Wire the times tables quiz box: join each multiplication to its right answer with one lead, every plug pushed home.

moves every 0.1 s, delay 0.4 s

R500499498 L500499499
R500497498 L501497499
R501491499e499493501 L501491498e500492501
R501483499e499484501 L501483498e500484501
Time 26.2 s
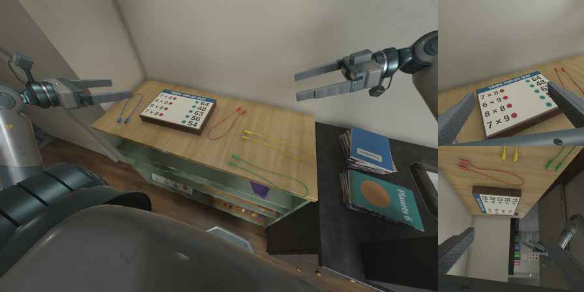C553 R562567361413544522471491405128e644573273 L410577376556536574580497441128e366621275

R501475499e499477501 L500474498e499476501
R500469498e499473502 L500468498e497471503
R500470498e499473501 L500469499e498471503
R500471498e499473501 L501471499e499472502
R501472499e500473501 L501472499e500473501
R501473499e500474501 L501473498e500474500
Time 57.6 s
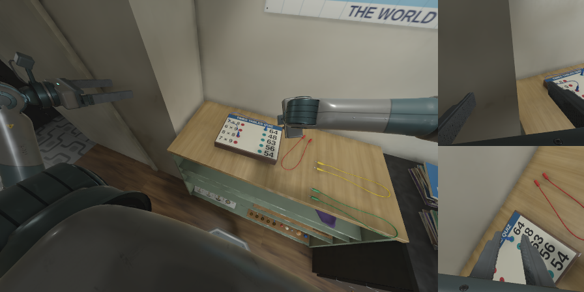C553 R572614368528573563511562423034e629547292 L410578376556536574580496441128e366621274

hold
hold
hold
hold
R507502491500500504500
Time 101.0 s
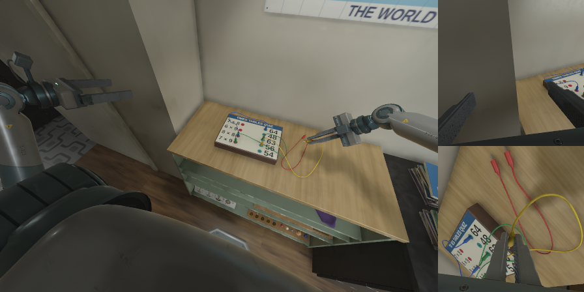C553 R608641366451582530519543412011e651562264 L410577375556536574580497441128e366621275

R449490529529476487500
R450492529529477486500
R450494529529478484500
R450495529529478483500
R450496528529479482500
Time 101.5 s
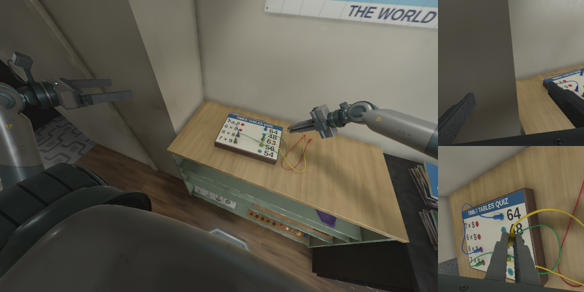C553 R586635379450574544557567452011e647564270 L410577375556536574580497441128e366621275

R451499528529479481500e475506528
R452501528530480480500
R453503527530481479500
R454507526529482478500
R456511525528483478500
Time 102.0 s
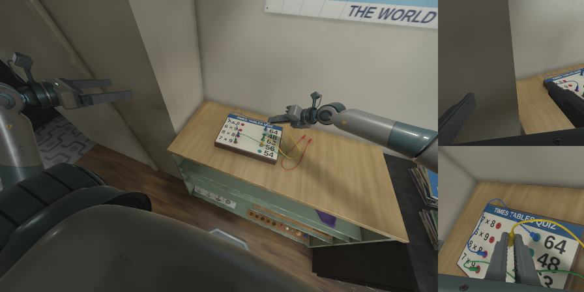C553 R563633392450565557581558505011e639569280 L410577375556536574580497441128e366621275

R462518522525486480500
R469524517521490484500
R481527511513494490500
R491526505507498495500
R498517501
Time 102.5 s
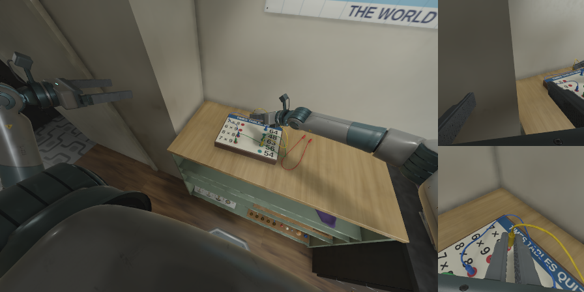C553 R543637405451553569586518548011e626574292 L410577375556536574580497441128e366621275

hold
hold
hold
R500503499499500500500
R499506499499500499500
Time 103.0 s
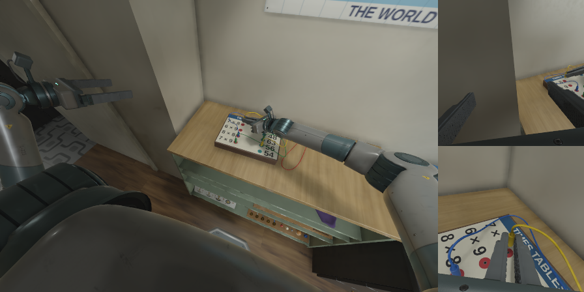C553 R536647409452548573583500555011e617589294 L410577375556536574580497441128e366621275

R499508499
R500508499
R501508498
R501508498
R500509498
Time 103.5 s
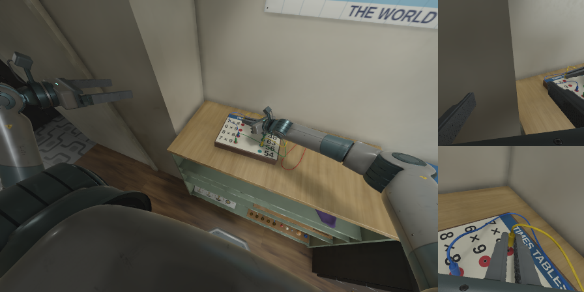C553 R536649409452549573583500555011e617590294 L410577375556536574580497441128e366621275

R501511498
R501513498
R501513499
R501515498
R501517498
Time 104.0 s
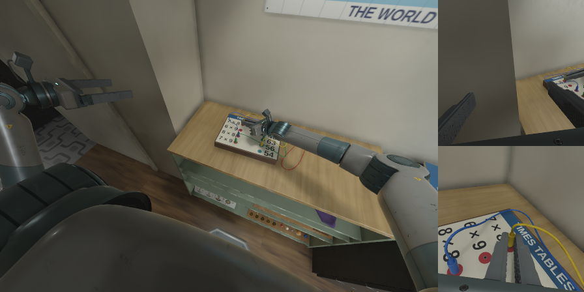C553 R536652409452549573583499555011e615592294 L410577375556536574580497441128e366621275

R501517498
R502516498
R502510498
R502503498
R502502498
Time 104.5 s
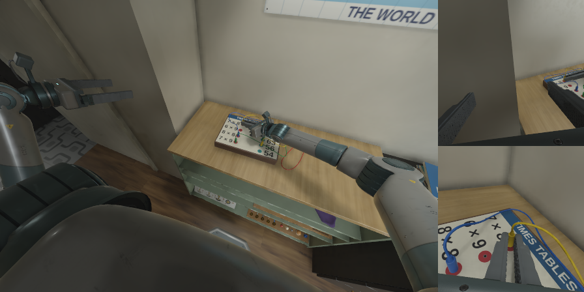C553 R536653410451546574583499555011e615595294 L410577376556536574580497441128e366621276

hold
R501502498
hold
hold
R501506498
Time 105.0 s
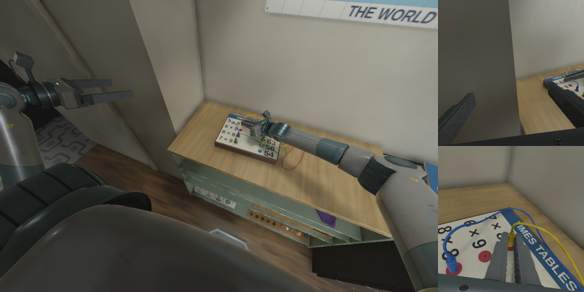C553 R536653409452548573583500555011e615593294 L410577376556536574580497441128e366621275

R501510498
R501515498
R502519498
R502520498
R502518498
R502511498
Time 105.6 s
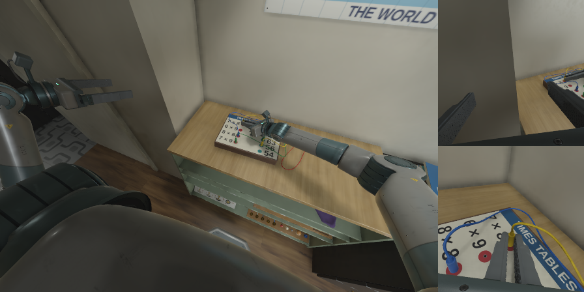C553 R536653410452548573583499555011e615594294 L410577376556536574580497441128e366621275

R501501498
R501499498
hold
hold
hold
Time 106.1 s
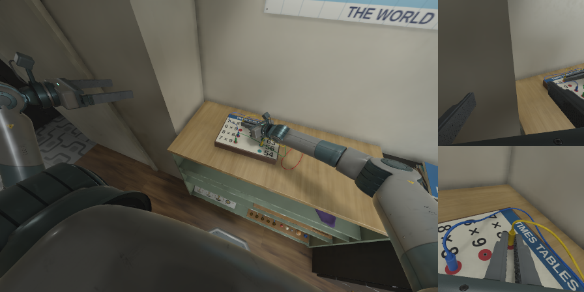C553 R536654410451546574583499555011e614596294 L410577376556536574580497441128e366621276

hold
R501499498500500500510
R501499498500500500509
hold
hold
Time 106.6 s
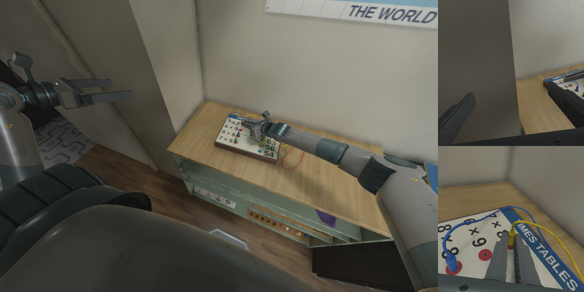C553 R536654409452549573583500555011e615593294 L410577375556536574580497441128e366621275

R500497499
R499492501
R498485502
R498480503
R498480503
R499485502
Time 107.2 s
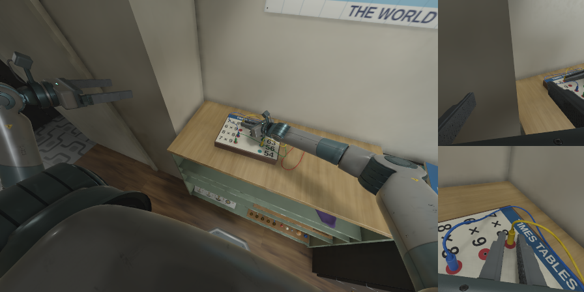C553 R536654409452549573583500555020e615593294 L410577375556536574580497441128e366621275

R499492500
hold
R500499499500500500480
hold
hold
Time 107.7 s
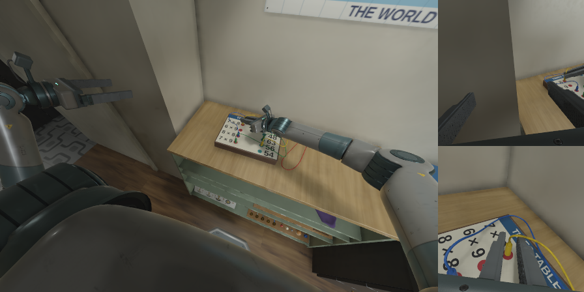C553 R535647411452549573583500555020e615588296 L410577375556536574580497441128e366621275

hold
hold
R501502498
R501505498
R501510499
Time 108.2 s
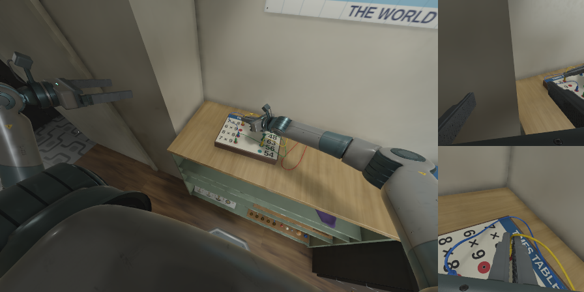C553 R535647411452549573583500555006e615588296 L410577375556536574580497441128e366621275

R501515499
R501520499
R501524499
R501525499
R501523498
R502512498
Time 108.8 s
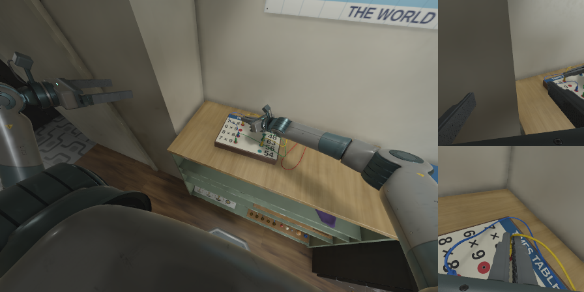C553 R535647411451548573583499555006e615589296 L410577376556536574580497441128e366621276

R502504498
R501502498
hold
hold
hold
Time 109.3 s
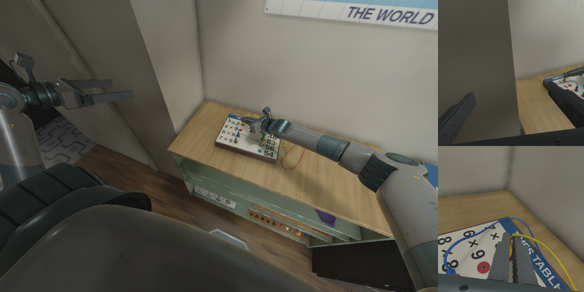C553 R535648412451546574583499556007e615591296 L410577376556536574580497441128e366621276

hold
hold
R501505498
R502507498
R502510498
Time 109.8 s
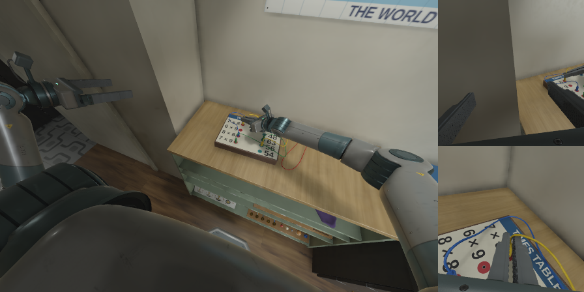C553 R535647411452549573583500555007e615589296 L410577375556536574580497441128e366621275

R502513498
hold
R502514498
hold
hold
R502515498
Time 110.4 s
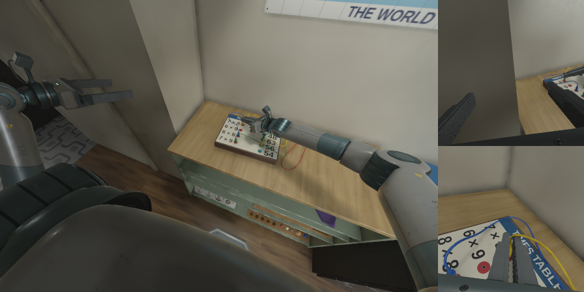C553 R535648412451547574583499556007e615590296 L410577376556536574580497441128e366621276

R502518497
R502521497
R502524497
R502527497
R502529497
R502530497
R502528498
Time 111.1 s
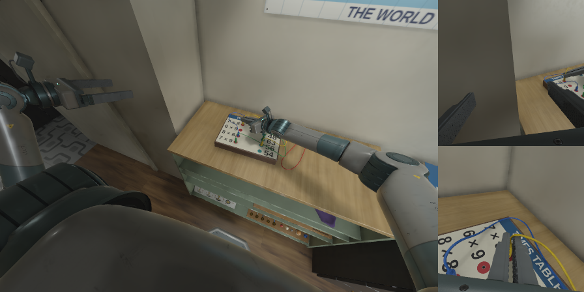C553 R535648412451546574583499556007e615591297 L410577376556536574580497441128e366621276

R502529498
R502531498
hold
R502532498
R502533499
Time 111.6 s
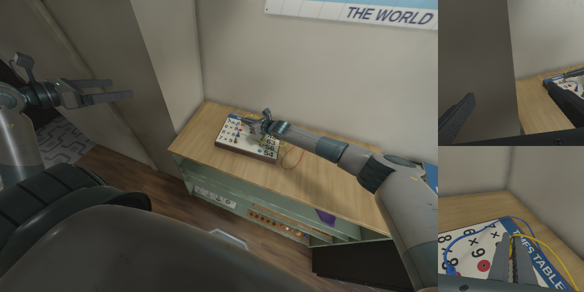C553 R535649412450544575583499556007e614593297 L410577376556535575580497441128e366621277

hold
hold
R502534499
hold
hold
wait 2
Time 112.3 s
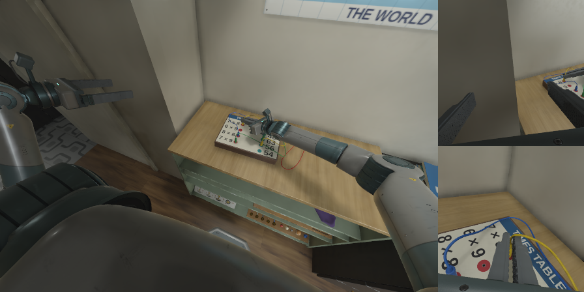C553 R535649413450543575583499556007e614594297 L410577376556535575580497441128e366621277

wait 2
R501531499
R501527499
R501522499
R501517499
R501513500
R501510500
R501507500
R501506500
R501504500
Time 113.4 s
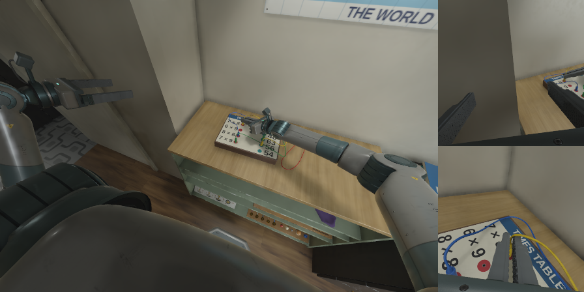C553 R535649412451545574583499556007e615592296 L410577376556536574580497441128e366621277

R500503500
hold
hold
hold
hold
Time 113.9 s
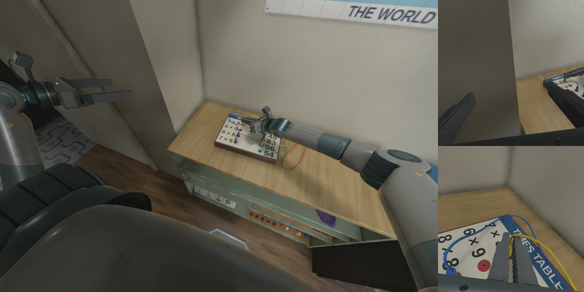C553 R535649411451548573583500556007e615589297 L410577376556536574580497441128e366621276

R500499499500500500517
hold
hold
hold
R502494495
R506486491
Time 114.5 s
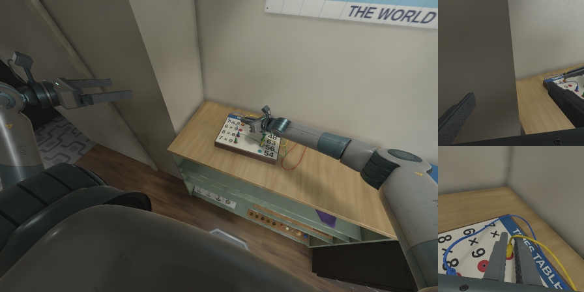C553 R535649411452549573583500555024e615589296 L410577376556536574580497441128e366621275

R510478486497505503500
R515473481491512509500
R520474479485520516511
R526478481482526521500
R532484485481529524500
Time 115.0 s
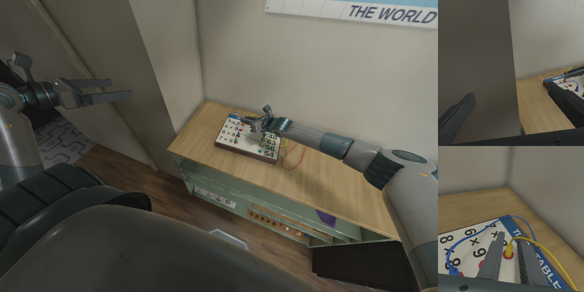C553 R536646409452549573583500555024e616588295 L410577375556536574580497441128e366621275

R537488490481531525500
R540491493482532525500
R541493493483533524500
R540495493485534524500
R538496491486535525500
